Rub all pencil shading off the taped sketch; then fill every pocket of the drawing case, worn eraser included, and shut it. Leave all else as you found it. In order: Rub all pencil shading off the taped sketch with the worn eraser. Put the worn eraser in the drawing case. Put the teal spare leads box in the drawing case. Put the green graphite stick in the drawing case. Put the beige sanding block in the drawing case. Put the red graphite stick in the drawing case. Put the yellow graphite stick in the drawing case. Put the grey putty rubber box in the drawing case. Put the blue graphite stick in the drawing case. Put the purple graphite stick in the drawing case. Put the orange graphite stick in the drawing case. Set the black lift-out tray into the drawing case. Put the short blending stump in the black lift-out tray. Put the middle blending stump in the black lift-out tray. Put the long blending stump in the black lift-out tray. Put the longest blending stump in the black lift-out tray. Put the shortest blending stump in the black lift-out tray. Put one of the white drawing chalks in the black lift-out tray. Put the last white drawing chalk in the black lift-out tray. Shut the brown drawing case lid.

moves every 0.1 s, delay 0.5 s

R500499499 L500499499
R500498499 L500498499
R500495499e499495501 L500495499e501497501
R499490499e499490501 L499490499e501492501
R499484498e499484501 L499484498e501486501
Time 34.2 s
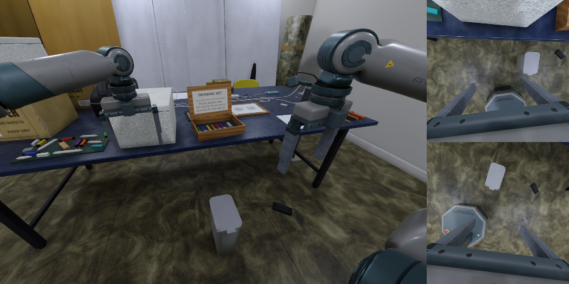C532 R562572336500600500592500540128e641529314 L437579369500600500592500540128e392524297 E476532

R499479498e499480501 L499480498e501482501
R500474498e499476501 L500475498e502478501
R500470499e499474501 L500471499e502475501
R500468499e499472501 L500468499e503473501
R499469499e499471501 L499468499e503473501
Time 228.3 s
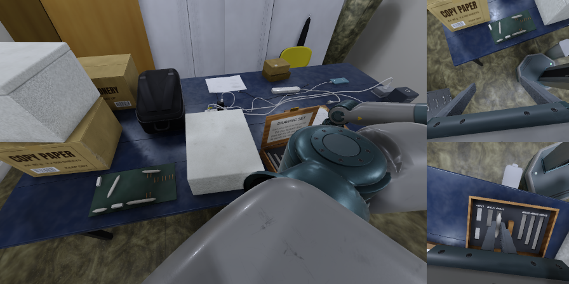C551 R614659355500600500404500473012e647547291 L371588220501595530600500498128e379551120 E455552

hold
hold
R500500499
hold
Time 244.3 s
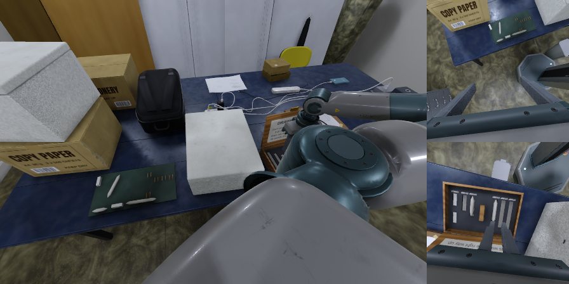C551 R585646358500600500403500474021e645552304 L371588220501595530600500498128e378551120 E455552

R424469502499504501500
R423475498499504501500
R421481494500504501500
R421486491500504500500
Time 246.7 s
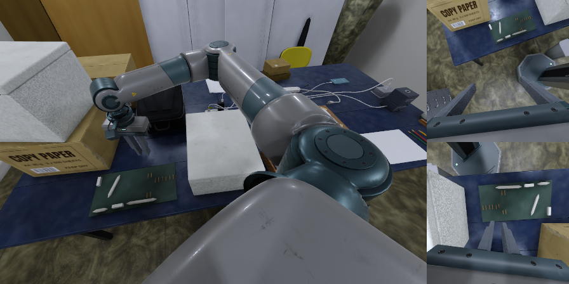C551 R431632340501600500400501503021e505560379 L372588219501595530600500498128e380552119 E455552

R461536484
R473529490501502502500
R487517496
hold
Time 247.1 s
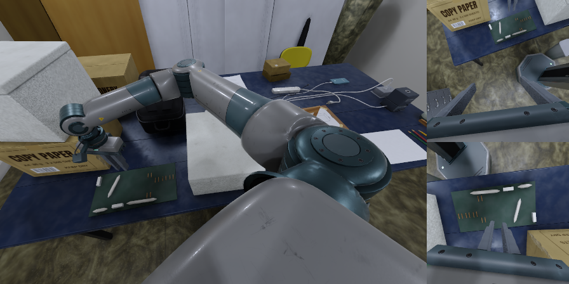C551 R407646331501600500400501508021e483569367 L372588219501595530600500498128e380551119 E455552

hold
R501499501
hold
hold
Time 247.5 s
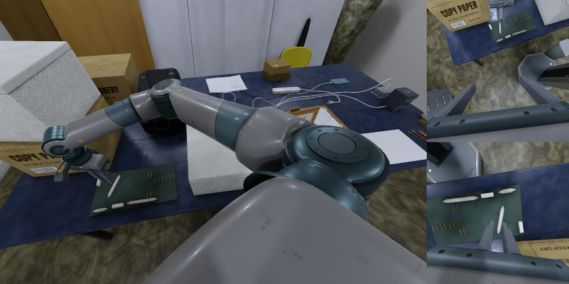C551 R391659324501600500401501511021e470577354 L372588220501595530600500498128e380551120 E455552

hold
hold
hold
hold
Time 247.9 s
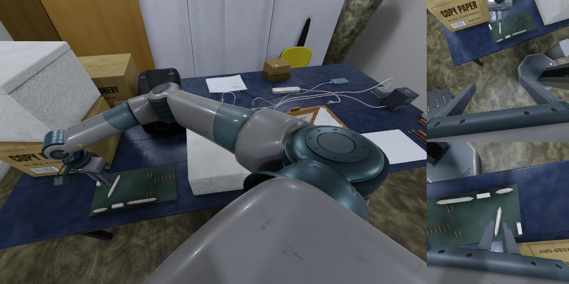C551 R390661323500600501401500512021e468578352 L372588220501595530600500498128e380551120 E455552

R503499501
hold
hold
hold
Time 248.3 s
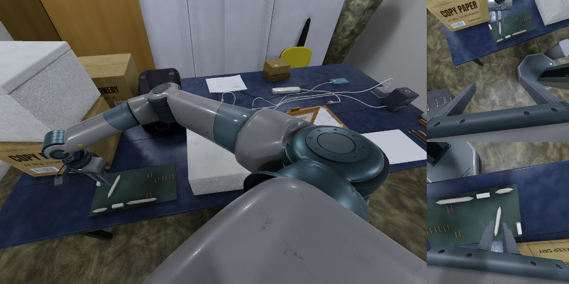C551 R390661324500600501401500512021e468578353 L372588220501595530600500498128e380551120 E455552

hold
hold
hold
hold
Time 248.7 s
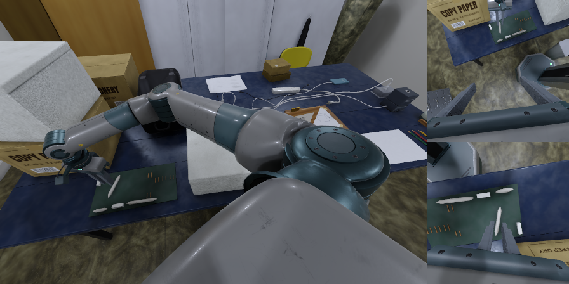C551 R390661324500600501401500512021e469578353 L372588220501595530600500498128e380551120 E455552

R501509501499500500500
R500519502
R500524503
R500522502
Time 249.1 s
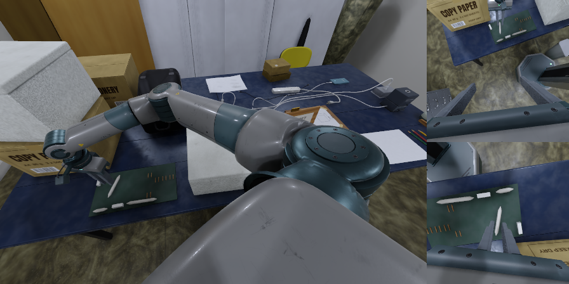C551 R390661324500600501401500512021e469578353 L372588220501595530600500498128e380551120 E455552

R501517501
R502515500
R502510500
R501505500
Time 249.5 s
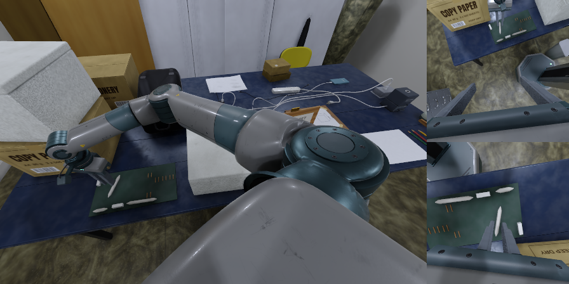C551 R390664324500600500401500512021e469580352 L372588220501595530600500498128e380551120 E455552

hold
hold
R501499500500500500488
hold
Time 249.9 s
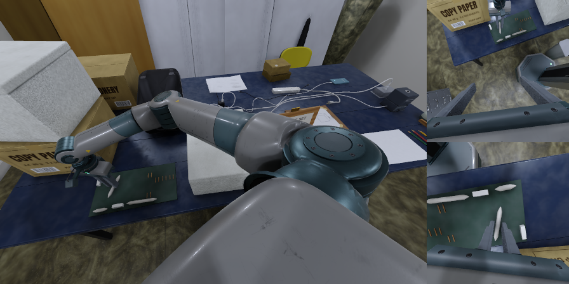C551 R390671325500600500401500512021e469584350 L372588220501595530600500498128e380551120 E455552

hold
hold
hold
hold
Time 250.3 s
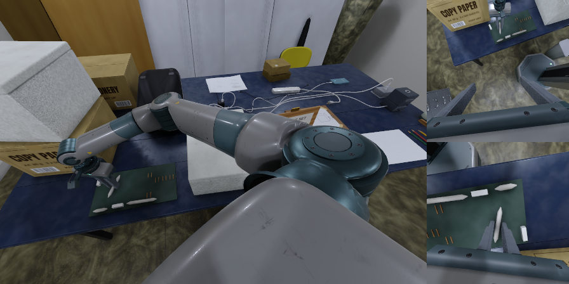C551 R390673325500600500401500511021e469585350 L372588220501595530600500498128e380551120 E455552

R502491500
R504481502
R515470507
R528463513
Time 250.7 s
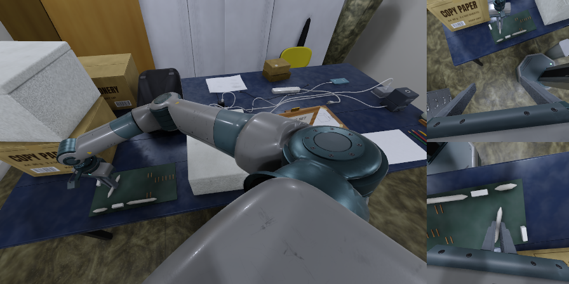C551 R390673325500600500401500511012e469585350 L372588220501595530600500498128e380551120 E455552

R543457520500499500500
R553453524500497500500
R560452525e550470543
R563453524499496499500e554470540
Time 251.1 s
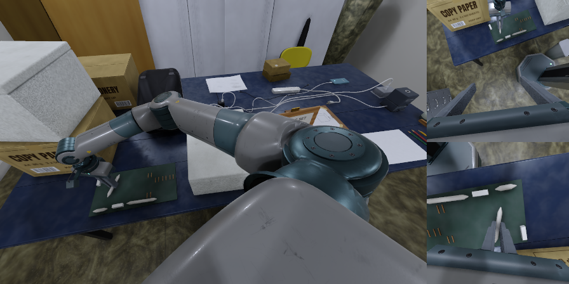C551 R390671325500600500401500512012e469584351 L372588220501595530600500498128e380551120 E455552

R564455524499496499500e555472535
R566457523499495499500e558474531
R567459523500496499500e562475528
R568459523500496499500e564475524
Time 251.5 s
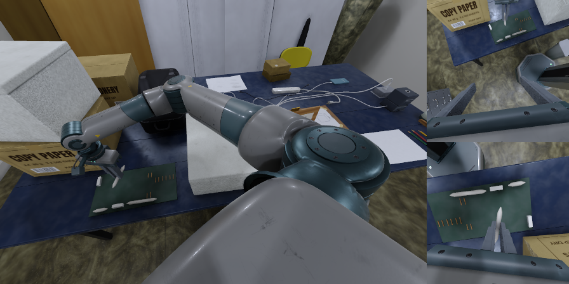C551 R402657331499600500401499510012e480576363 L372588220501595530600500498128e380551120 E455552

R569461522500496499500e567477520
R570462521499495499500e568478515
R571464520499495499500e571478511
R572466519500495499500
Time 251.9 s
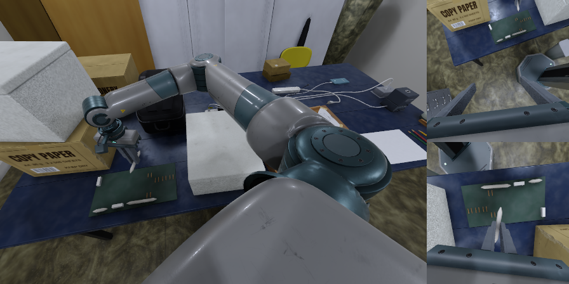C551 R424641339499600500400499505012e501565377 L372588219501595530600500498128e380552119 E455552

R573467518500496499500
R574468518500496499500
R576471517499496499500
R577473516499495499500
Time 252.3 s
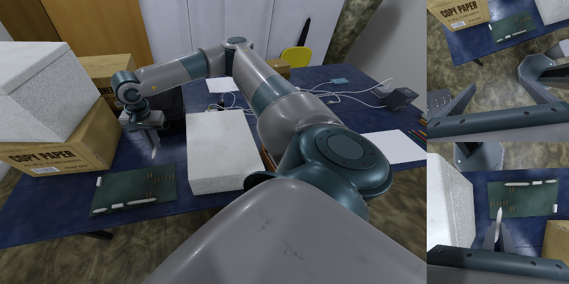C551 R448627347499600500400499500012e525557384 L372589219501595530600500498128e380552119 E455552

R577476514499495499500
R578478513500495499500
R579482512500495499500
R580485510500495499500
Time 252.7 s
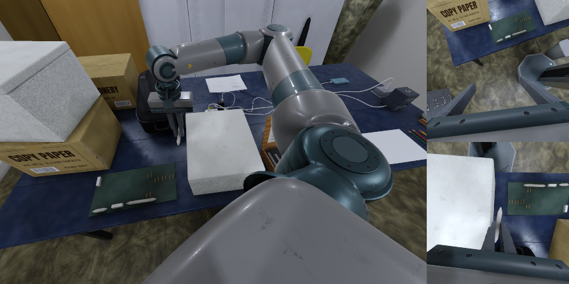C551 R473615353499600501400499495012e552550385 L371588219501595530600500498128e380551119 E455552

R580489508500495499500
R581493507500495499500
R581500504500496499500
R581506502500496499500e565513430 Le499499501
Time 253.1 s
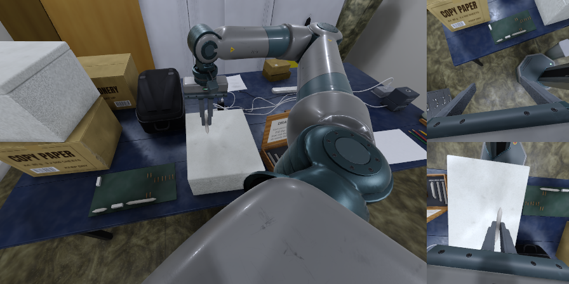C551 R499606359499600500401499489012e582548378 L371588219501595530600500498128e379551119 E455552

R579514499500496499500e559514425
R576521496500496499500e550516424
R571532492500496499500e544514422
R566541489500496499500e535512424
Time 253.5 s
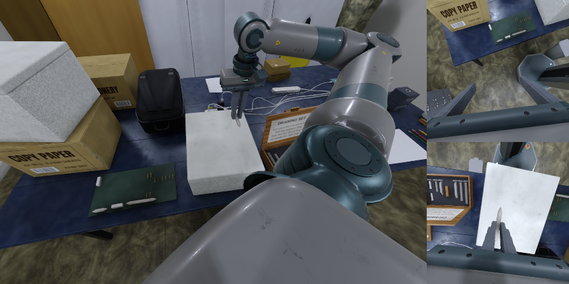C551 R527602362499600500401499483012e611550360 L371588220501595530600500498128e379551119 E455552

R558550487500496499500e527510430 Le499501502
R549557485e521508438
R539566483e514508450
R530569483e509511461
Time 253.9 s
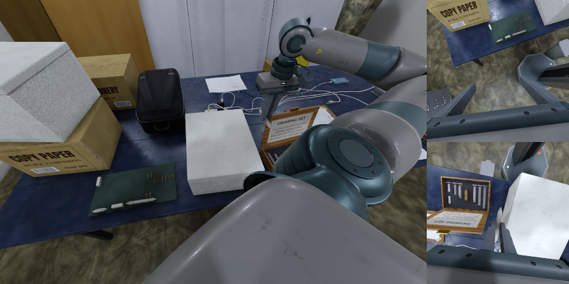C551 R555607362499600500402499478012e633555333 L371588220501595530600500498128e379551120 E455552

R520569484501500500500e504513474
R513565487e502514484
R506552491e500511495
R503538494e498510501
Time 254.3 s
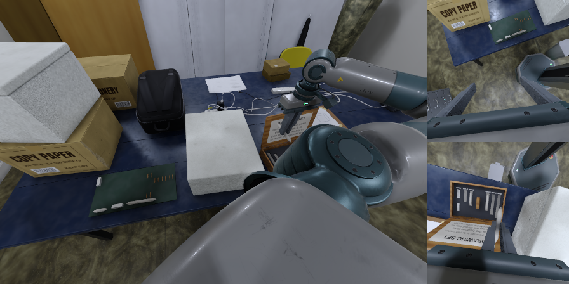C551 R576624358500600499403499474012e644559308 L371588220501595530600500498128e378551120 E455552

R501521497
hold
R500501500
hold
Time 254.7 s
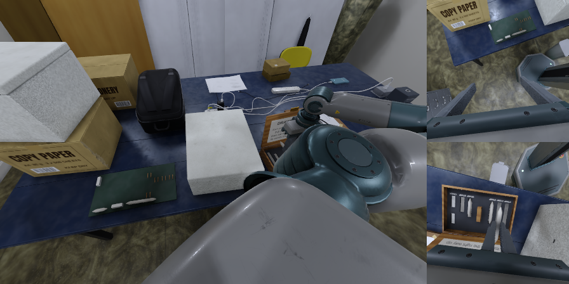C551 R585648353500600499404500474012e646563297 L371588220501595530600500498128e378551120 E455552

hold
hold
hold
hold
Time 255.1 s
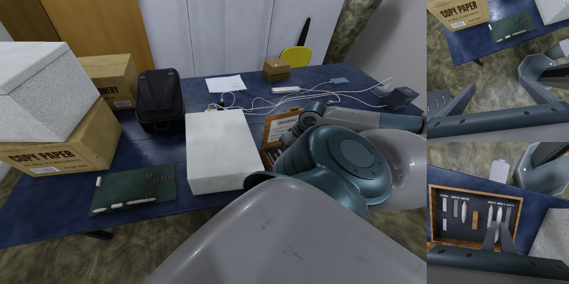C551 R585658351500600500404500474012e646566297 L371588220501595530600500498128e378551120 E455552

hold
R499500499
hold
hold
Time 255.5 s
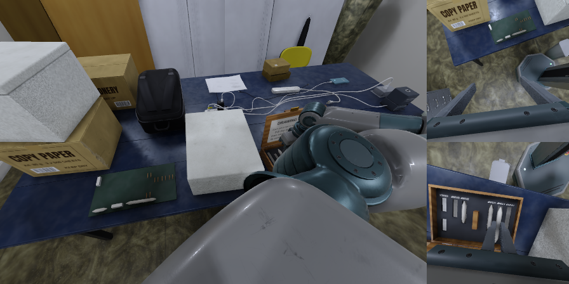C551 R585658351500600500404500474012e646566297 L371588220501595530600500498128e378551120 E455552

hold
hold
hold
hold
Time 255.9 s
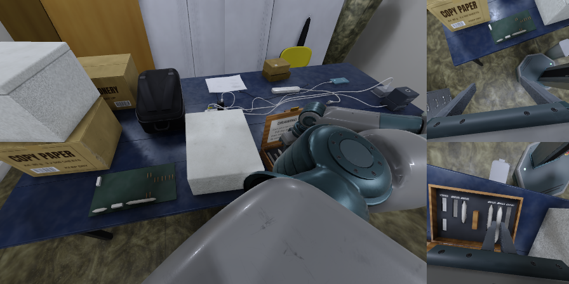C551 R585658351500600500404500474012e646566297 L371588220501595530600500498128e378551120 E455552

R500507500500499500500
R499515501
R499518501
R500517501
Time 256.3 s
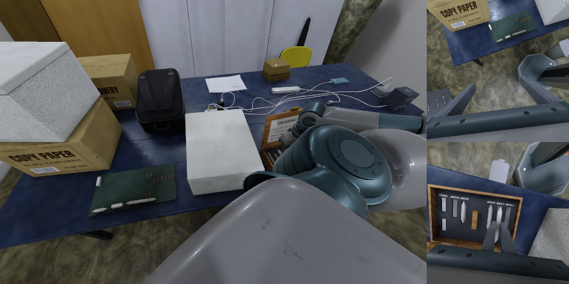C551 R585658351500600500404500474012e646566298 L371588220501595530600500498128e378551120 E455552

R501515500
R501513499e498507502
R500508499
hold
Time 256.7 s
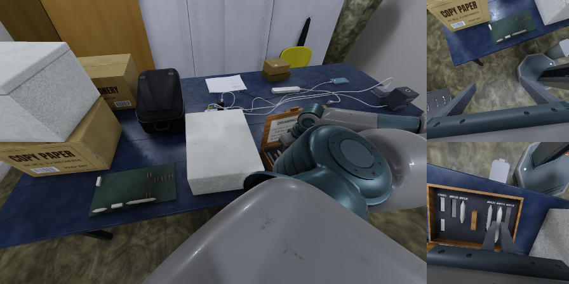C551 R585661351500600500404500473012e645566299 L371588220501595530600500498128e378551120 E455552

hold
hold
R501499500500500500506
hold
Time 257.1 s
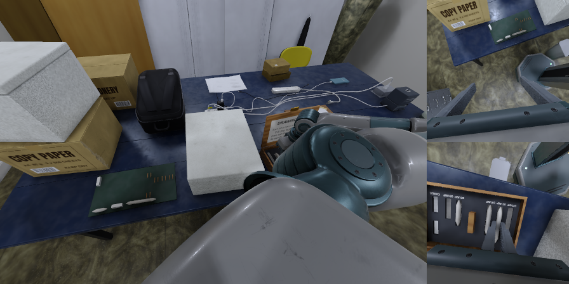C551 R585667351500600500404500473012e645568301 L371588220501595530600500498128e378551120 E455552

hold
R500500499
R500495499
R500487499
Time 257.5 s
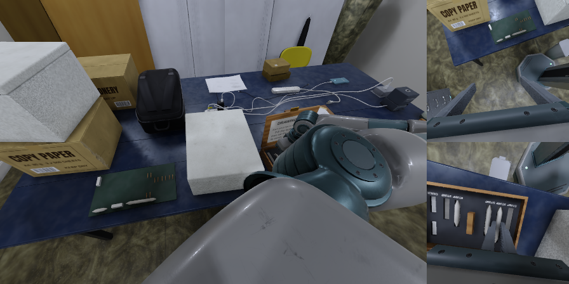C551 R585668352500600500404500473012e645569301 L371588220501595530600500498128e378551120 E455552

R498473502
R493459506e501490501
R484447512e499490511
R474440517e495492525
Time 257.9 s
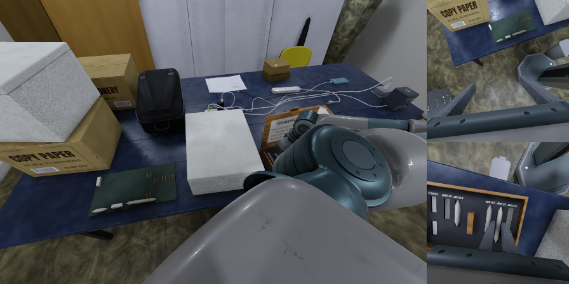C551 R585667352500600500404500473018e645569301 L371588220501595530600500498128e378551120 E455552

R465438521500498500503e490491540
R458438521500494500500e485493550
R452441520500490500500e479492559
R447445517500486500500e473491565
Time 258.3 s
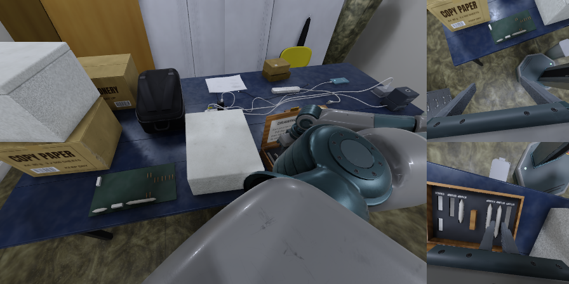C551 R584659352500600500404500473018e645566300 L371588220501595530600500498128e378551120 E455552

R442449513500484500500
R438453509500484500500
R434458504499483500500
R430464499499483500500
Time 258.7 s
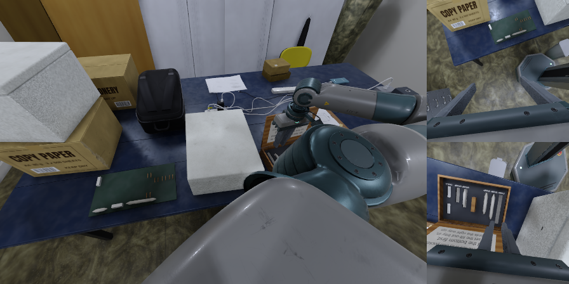C551 R573638359500600500404500471021e643563311 L371588220501595530600500498128e378551120 E455552

R428471494500482500500
R427478489500482500500
R426485483500482500500
R426492479499482501500e423476551
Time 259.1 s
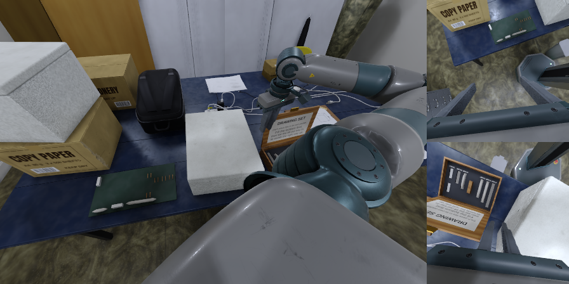C551 R553620365500600501411500454021e632559334 L371588220501595530600500498128e378551120 E455552

R427498475500482501500e419478545
R429503473500482501500e416482538
R430509469500482501500e411488532
R431516467499482501500e412495526
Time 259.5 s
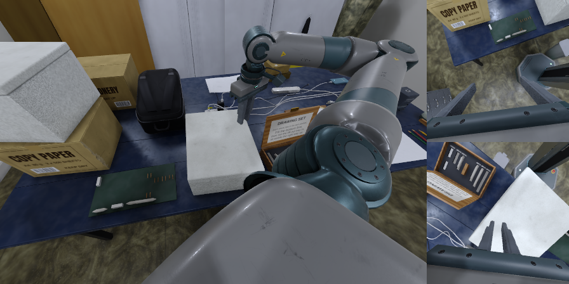C551 R528609364501600500423501436021e612551359 L371588220501595530600500498128e379551120 E455552

R433521465499482501500e411499519
R436524464499482501500e412505512
R438528463500482501500e413510506
R440531462500483501500e415515500
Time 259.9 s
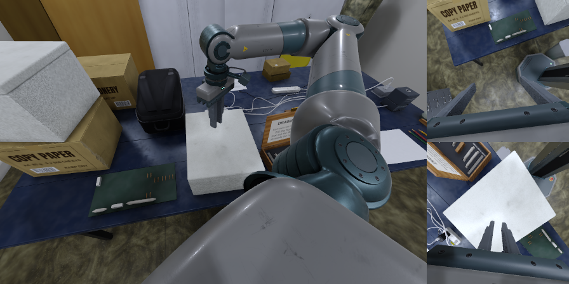C551 R502607356501600501439501421021e583543377 L371588220501595530600500498128e379551119 E455552

R442535462500483501500e418518494
R444538462500483502500
R446541462500483502500
R449543462500484502500
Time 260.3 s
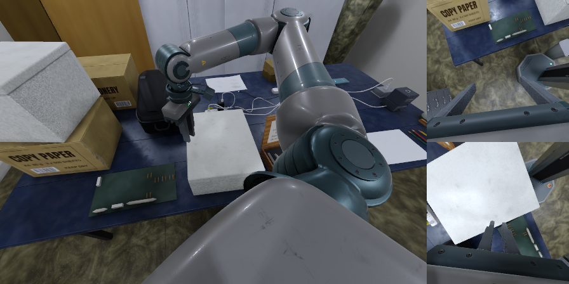C551 R477614344501600500458501409021e551542385 L371588220501595530600500498128e379552119 E455552

R451546463500485501500
R454549464500485501500e441534473
R457550466500485501500e447534471
R463551470500486501500e456533472
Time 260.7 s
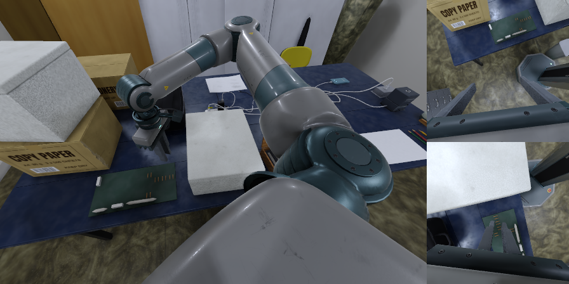C551 R456625330502600500479501402021e520547384 L372588219501595530600500498128e379551120 E455552

R472547476500488502500
R482539485500492502500
R491527493500495502500
hold
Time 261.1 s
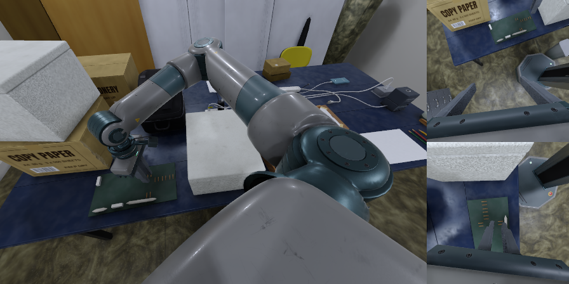C551 R438641317501600500498500400021e496558376 L372588220501595530600500498128e380551120 E455552

hold
R500500501
R500500500500500500500
hold
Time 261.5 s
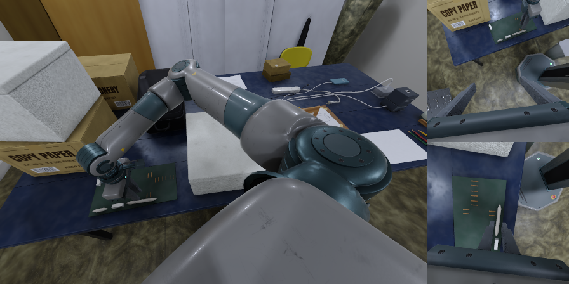C551 R427658307501600500513500401021e483569367 L372588220501595530600500498128e380551120 E455552

R501499500
hold
hold
hold
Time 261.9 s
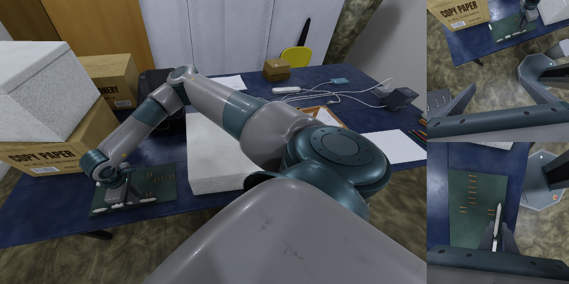C551 R425662307500600500515500401021e482572366 L372588220501595530600500498128e380551120 E455552

R502499500
hold
R502499501
hold
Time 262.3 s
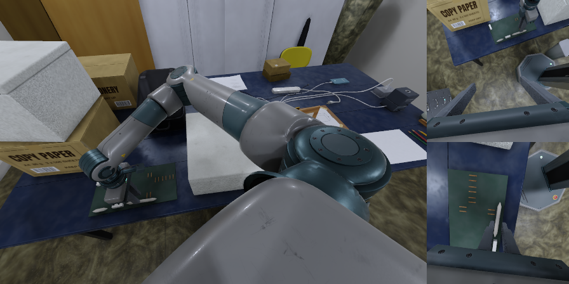C551 R425662307500600500515500401021e482572366 L372588220501595530600500498128e380551120 E455552

hold
hold
hold
hold
